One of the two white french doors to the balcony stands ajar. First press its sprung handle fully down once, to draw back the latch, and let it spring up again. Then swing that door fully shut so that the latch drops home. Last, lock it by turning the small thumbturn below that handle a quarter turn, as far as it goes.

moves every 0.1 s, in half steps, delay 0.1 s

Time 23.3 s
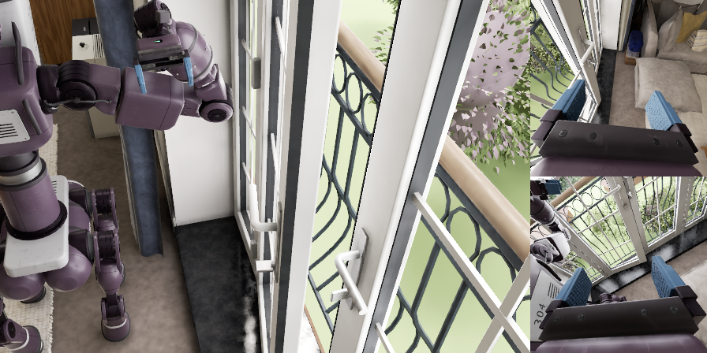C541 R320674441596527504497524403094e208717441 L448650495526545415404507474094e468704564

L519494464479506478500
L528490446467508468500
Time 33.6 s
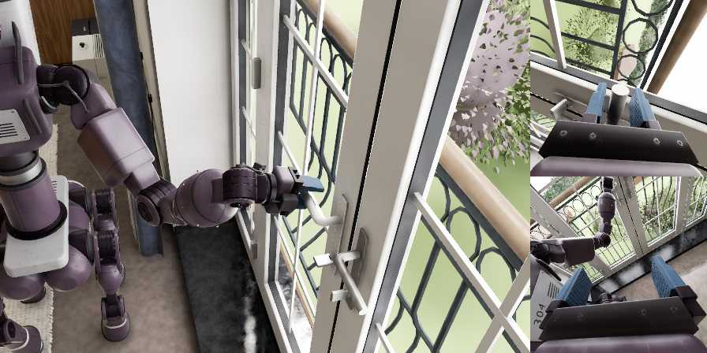C541 R319674441596527504497524403094e208717441 L532694457591531527530405508041e437733488

L435502468503500493500
L430520452505500485500
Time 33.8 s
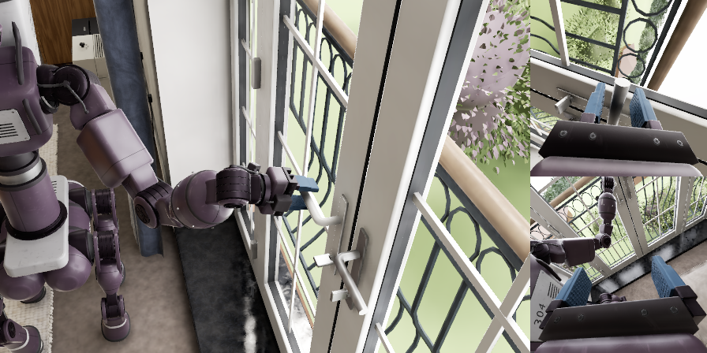C541 R320674441596527504497524403094e208717441 L527693456591531527530405508041e434734487

L454554444506500480500
L486576440506500478500
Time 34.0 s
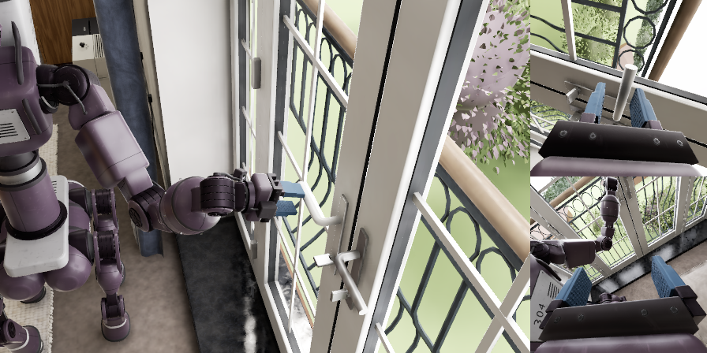C541 R319674441596527504497524403094e208717441 L520695451593526527525403507041e430738486

L516588444508500476500
L533586449508502476500
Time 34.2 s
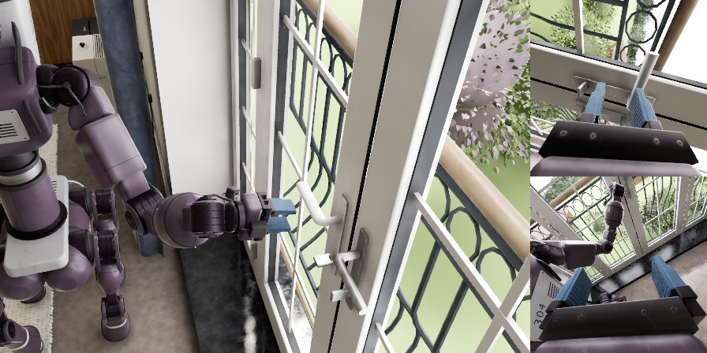C541 R319674441596527504497524403094e208717441 L518703445594518527517402504041e427742488

L551580458506502478500
L563570466504502481500
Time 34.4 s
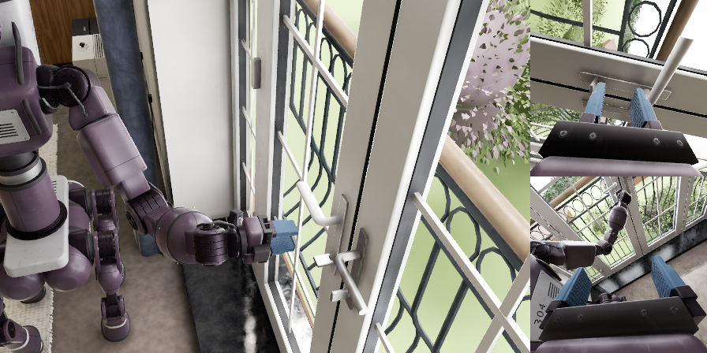C541 R319674441596527504497524403094e208717441 L520710440595511528510401502041e428743489

L564548482
L561526498500502498460
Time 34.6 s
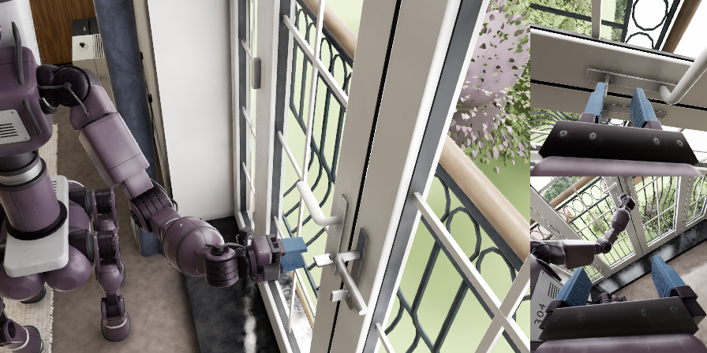C541 R319674441596527504497524403094e208717441 L525718436596502528502400500041e432740489

L550508507
L538502507
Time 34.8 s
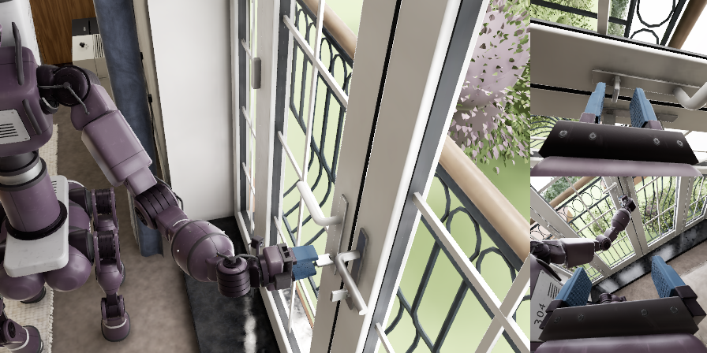C541 R320674441596527504497524403094e208717440 L532723435596499527499400499041e435736489

L519502504500500500500
L507498503
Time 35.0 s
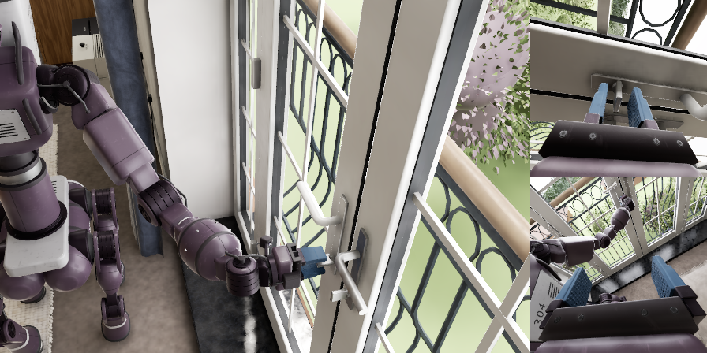C541 R319674442596527504497524403094e208717441 L538723435596499527500400500026e437733489

hold
hold
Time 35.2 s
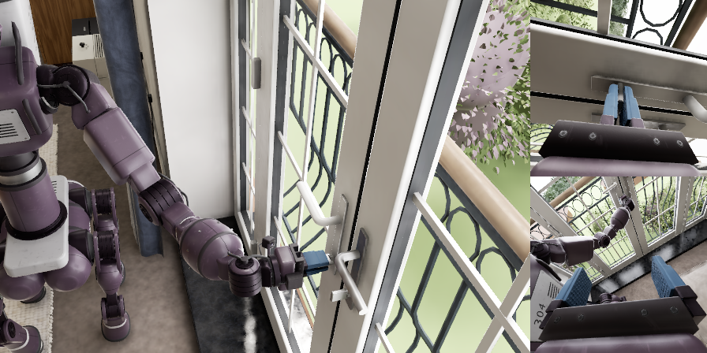C541 R319674441596527504497524403094e208717440 L538724436596499527499400499008e438733489

L502496502
hold
hold
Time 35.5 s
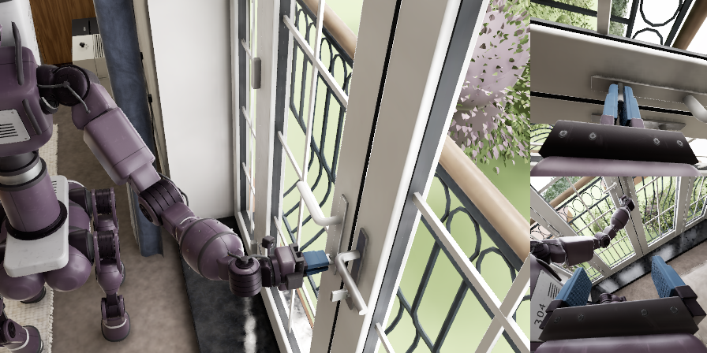C541 R319674441596527504497524403094e208717440 L538724436596499527499400499008e438733489

L502496502543500514500
L502496502588500526500
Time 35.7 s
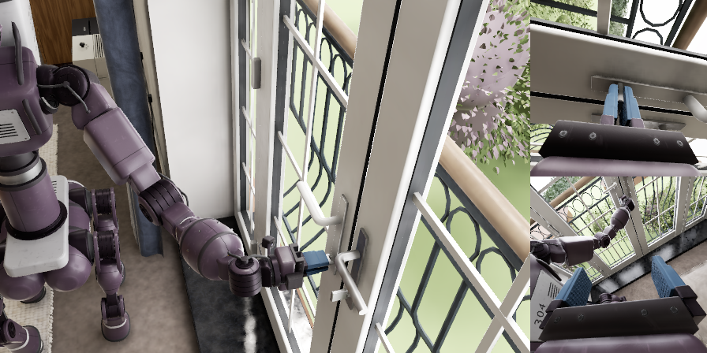C541 R320674441596527504497524403094e208717440 L538724436596499527500400496008e438733489

L502496502608500532500
L502496502608500532500e504498501
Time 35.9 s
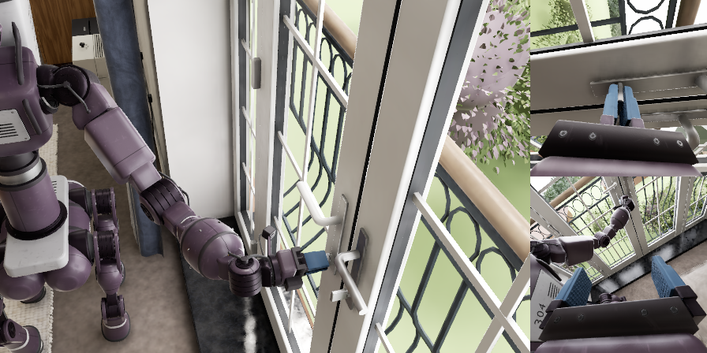C541 R320674441596527504497524403094e208717440 L538724436596499527508405469008e438733489

L502496502610500532500
L502496502610500532500
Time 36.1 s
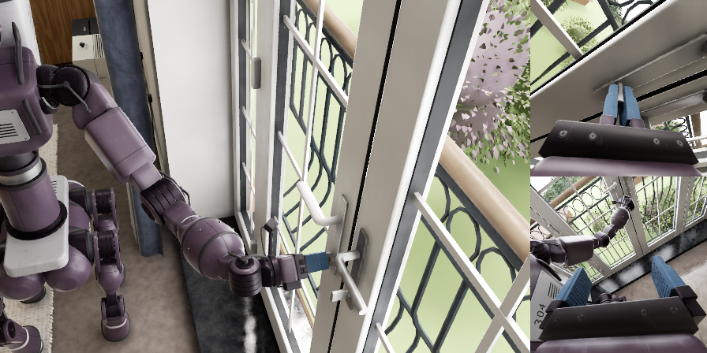C541 R319674441596527504497524403094e208717440 L538724436596500527520433429008e439733489

L502496502610502530500
L502496502603502529500
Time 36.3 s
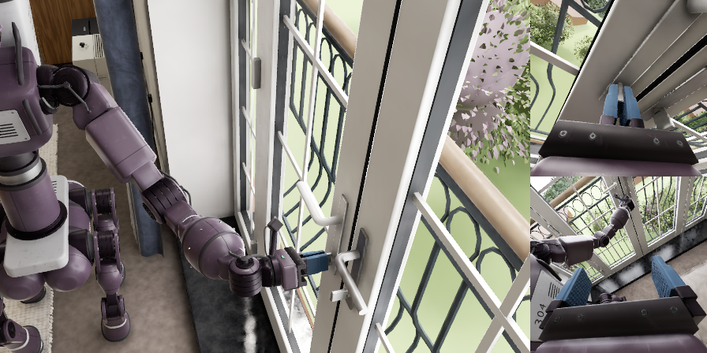C541 R320674441596527504497524403094e208717440 L538724436596500527526469409008e439733490

L502496502567502518500
hold
